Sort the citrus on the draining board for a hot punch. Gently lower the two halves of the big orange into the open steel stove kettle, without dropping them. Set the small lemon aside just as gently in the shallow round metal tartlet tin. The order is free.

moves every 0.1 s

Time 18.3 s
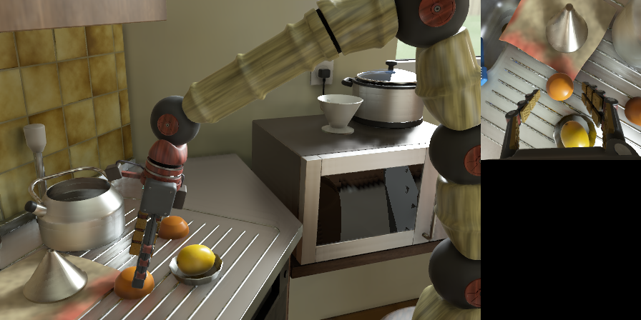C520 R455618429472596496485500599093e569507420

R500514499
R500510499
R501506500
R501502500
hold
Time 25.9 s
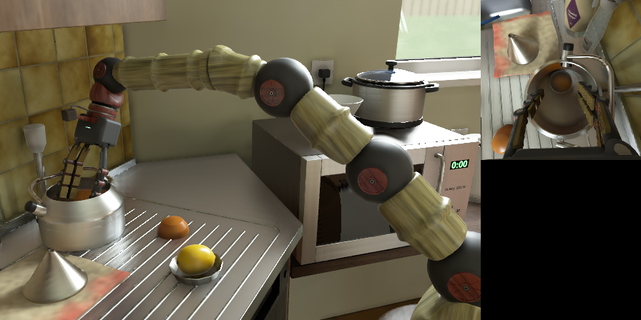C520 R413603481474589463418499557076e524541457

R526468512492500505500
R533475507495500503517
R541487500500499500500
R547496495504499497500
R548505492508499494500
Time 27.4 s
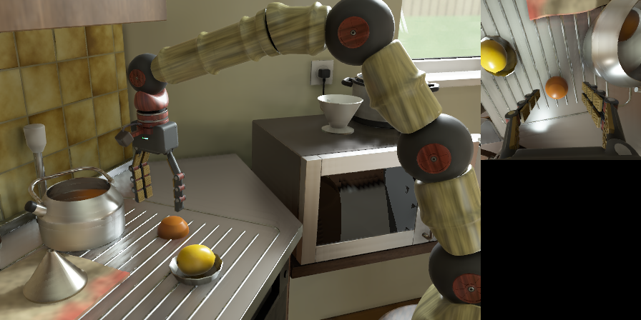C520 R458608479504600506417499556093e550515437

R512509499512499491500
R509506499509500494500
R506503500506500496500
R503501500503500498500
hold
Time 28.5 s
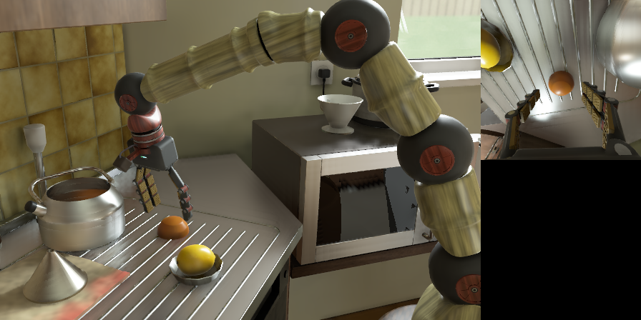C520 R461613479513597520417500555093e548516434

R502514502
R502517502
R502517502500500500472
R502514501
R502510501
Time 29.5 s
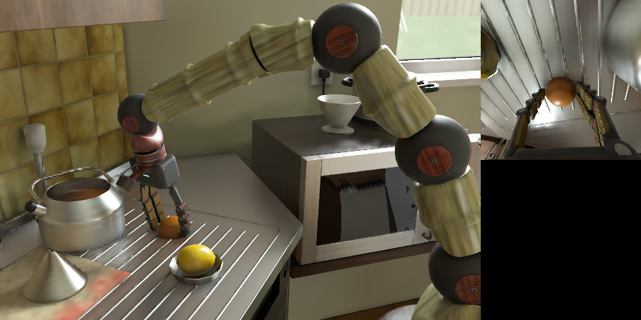C520 R462623480514597520417500555070e545518435

hold
hold
hold
R501496500498500502500
R501493500496500503500
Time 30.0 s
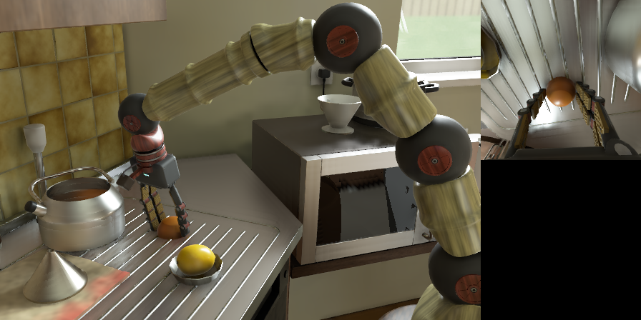C520 R462623480512597519417500555067e545518435

R500486501493500505500
R499480500490500507500
R497475501486500510500
R495474500484500511500
R491472502483501511500
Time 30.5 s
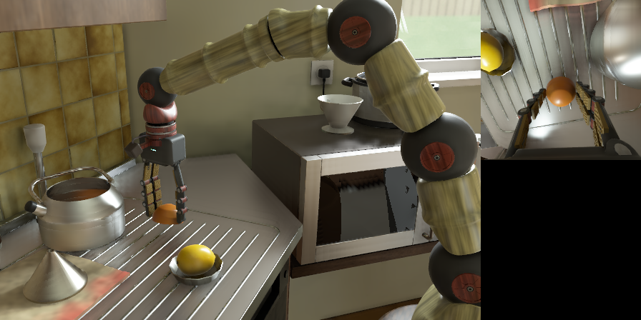C520 R460615480500600501417500555067e552515438

R488471502484501511500
R485471503484500511500
R482472503484500511500
R477471504484500511500
R472471506484501511500
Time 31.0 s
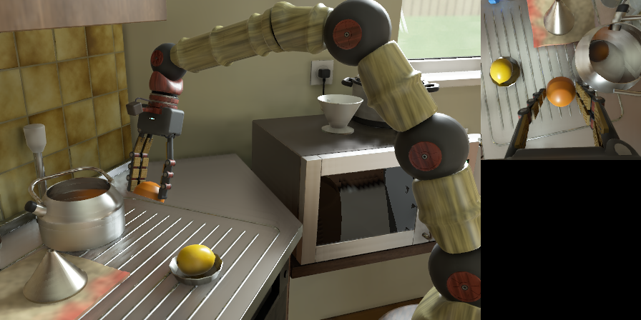C520 R450599481481594471417500555067e552516446

R465472508485501510500
R459474509487501509500
R453479510491501507500
R452485510493501505500
R455491509
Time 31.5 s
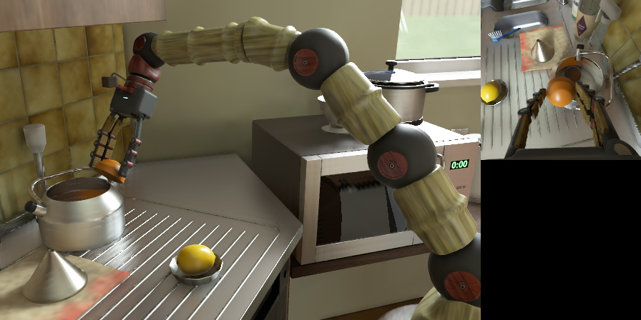C520 R428589486470585456417500556067e538529457

R461497508498500502500
R472501505
R484502503
R494500501
hold
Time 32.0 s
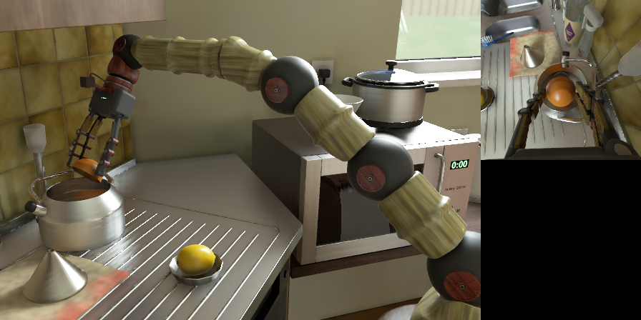C520 R417590488469584455417500556067e527542463

hold
hold
hold
hold
R501501499502501499500
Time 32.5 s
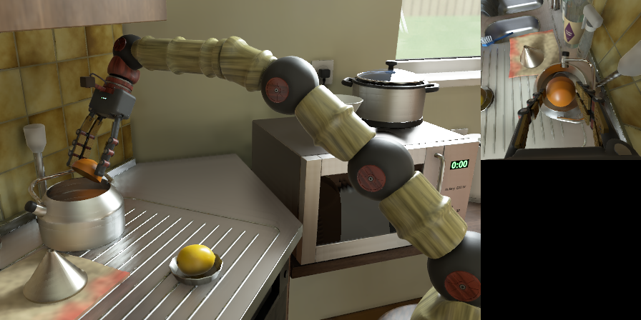C520 R417590488469584455417500556067e527542463

R500505497503500498500
R497512492506500496500
R495518489510500493500
R493523487513500491500
R493524488515500490500
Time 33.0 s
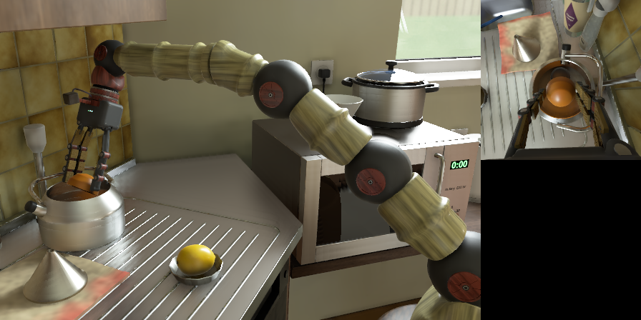C520 R414599484478592469418500557067e523543458

R496524491515500490500
R499519495516500489500
R503516499516500489500
R503514502516500489500
R505512504516499489500
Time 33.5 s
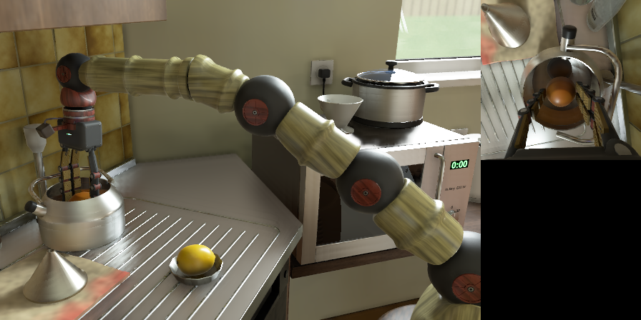C520 R413608482495600492418500557067e515548450

R505512504516499489500
R506513504515500490500
R506516505514500491500
R507518507511500493500
R507518506507500495500
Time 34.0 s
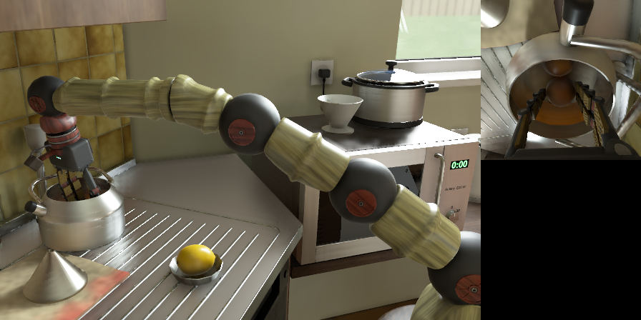C520 R415617485512598518418499557067e508555443

R507514505504500497500
R506510504
R504506503
R503503502500500500509
hold
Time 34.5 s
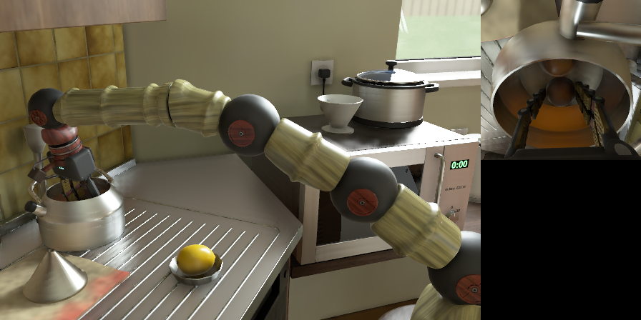C520 R416622487514597520418500557067e508556443

hold
hold
hold
hold
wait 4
R501494498499500501500
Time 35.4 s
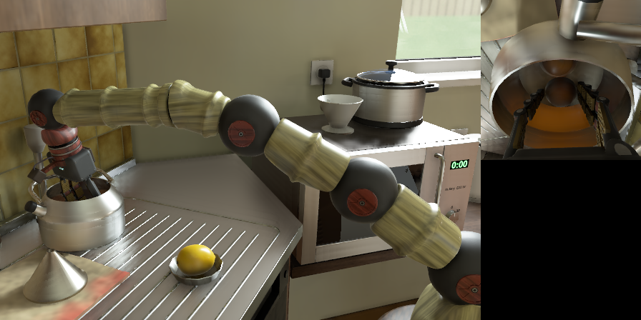C520 R416622487514597520418500557076e508556443

R500489496498500502500
R498481494495500504500
R497477493492500505500
R497476493489500508500
R497478493487500509500
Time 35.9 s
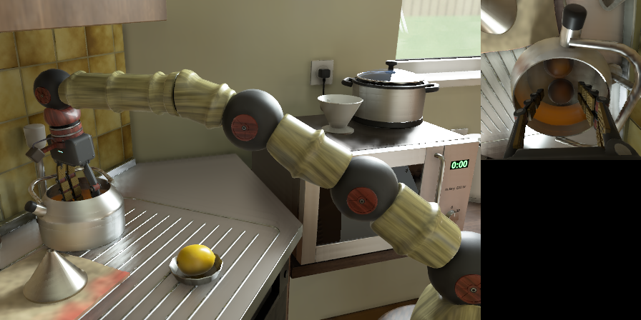C520 R414613483505600508418500557076e509554445

R499479495485500511500
R499481497483500512500
R501483498482500512500
R501483498482500512500
R502482500483501512500
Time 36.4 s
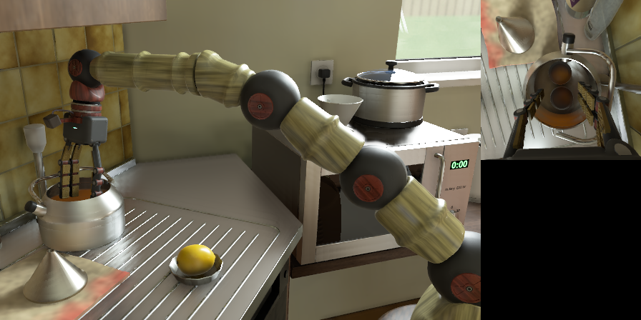C520 R413606482488598483417500556076e517546452

R504480503483501512500
R508478508483500512500
R510476512484500511500
R513475518485500510500
R517475522486500509524
